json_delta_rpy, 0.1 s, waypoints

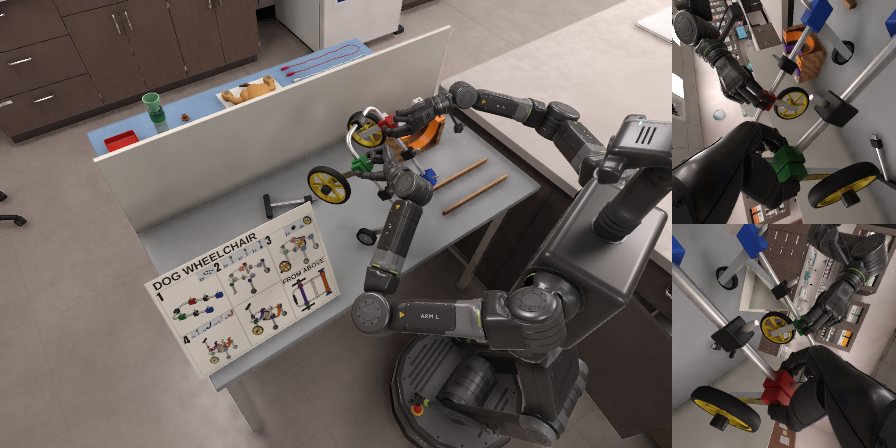R 611 -153 316, 87 22 -44, -24 97 0, 39, tips 16 20 125, 25 73 125, 7 73 125, -10 43 56, -22 42 51. L 564 44 320, 87 22 -43, -24 97 1, 39, tips 16 -20 124, 25 -73 125, 6 -73 125, -10 -43 56, -22 -42 51. Base. Camera 105 745 1179, 36 -47 -81, -76 -65 3

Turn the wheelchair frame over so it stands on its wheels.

{"right": {"position": {"x": 14.1, "y": -1.2, "z": -20.0}, "rotation": {"roll": -2.7, "pitch": 11.7, "yaw": -6.2}, "grip": 0.26, "thumb": {"thumb_x": 2.4, "thumb_y": 42.8, "thumb_z": -17.6}, "index": {"index_x": -3.0, "index_y": -22.8, "index_z": -6.3}, "middle": {"middle_x": -2.0, "middle_y": -21.2, "middle_z": -8.0}, "ring": {"ring_x": -0.2, "ring_y": -0.3, "ring_z": 0.1}, "little": {"little_x": 0.7, "little_y": -0.8, "little_z": 0.6}}, "left": {"position": {"x": 35.8, "y": 4.1, "z": -20.0}, "rotation": {"roll": -3.0, "pitch": 11.9, "yaw": -5.8}, "grip": 0.25, "thumb": {"thumb_x": 4.0, "thumb_y": -42.0, "thumb_z": -16.9}, "index": {"index_x": -3.2, "index_y": 22.2, "index_z": -6.5}, "middle": {"middle_x": -0.9, "middle_y": 20.2, "middle_z": -7.5}, "ring": {"ring_x": -0.4, "ring_y": 0.4, "ring_z": -0.1}, "little": {"little_x": 0.6, "little_y": 0.8, "little_z": 0.5}}, "base": {"forward": 0.1, "left": 0.0, "turn_left": 0.0}}
